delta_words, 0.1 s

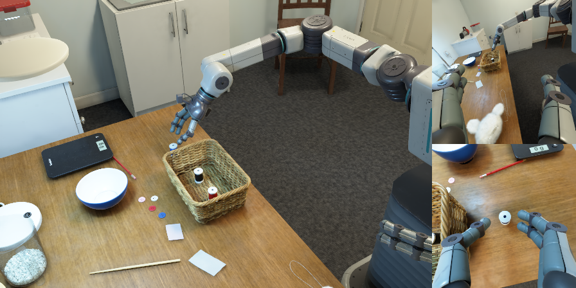R -156 763 1041, -60 78 -20, -31 0 95, 46, tips 0 -32 146, 12 31 147, -12 31 147. L 325 537 439, -45 26 85, 88 29 38, 126, tips 0 75 145, 12 -74 147, -12 -74 147. Camera 847, -2 61 79, 100 4 0

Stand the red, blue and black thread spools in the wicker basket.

R left 2 down 9 near 1t500500500i500500500m500500500 L tipaway 0
